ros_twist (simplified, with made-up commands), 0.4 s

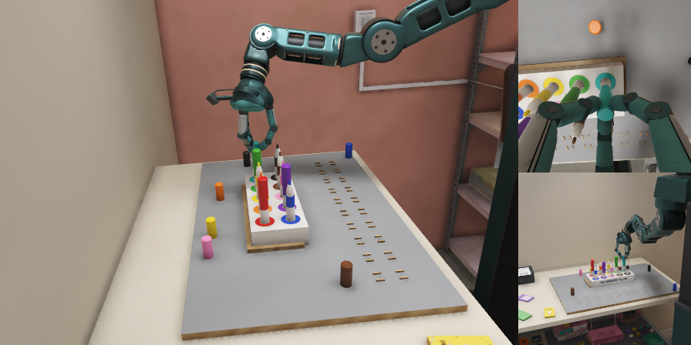R 624 -239 150, 0 1 -100, -80 -61 0, 13, tips 0 -14 152, 14 8 151, -13 8 152. Camera 947 638 498, -32 -85 -41, -93 38 -6

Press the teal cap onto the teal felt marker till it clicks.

twist: {linear: {x: 0.000, y: -0.001, z: -0.011}, angular: {x: 0.01, y: 0.01, z: 0.00}}
gripper: {position: 0.013}
thumb: {thumb_x: 0.000, thumb_y: 0.000, thumb_z: 0.000}
index: {index_x: 0.000, index_y: 0.000, index_z: 0.000}
middle: {middle_x: 0.000, middle_y: 0.000, middle_z: 0.000}
